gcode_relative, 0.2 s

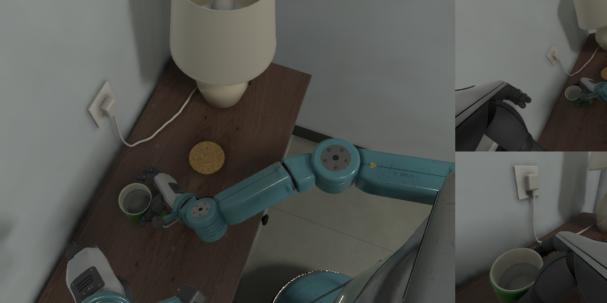R 634 219 67, 42 58 -70, 81 -58 0, 96, tips 15 -12 123, 21 106 124, 4 106 125. L 445 346 382, 0 0 -100, -100 0 0, 96, tips 15 12 123, 21 -106 124, 4 -106 125. Camera 298 276 957, 29 -30 -91, -69 -73 2

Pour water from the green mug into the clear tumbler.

T1 G91 G1 X0.0 Y0.0 Z0.0 A0.0 B0.0 C0.0 S93.0
T1 M100 (thumb) 0.0 2.5 0.5
T1 M100 (index) 0.0 -2.5 0.5
T1 M100 (middle) 0.0 -2.5 0.0
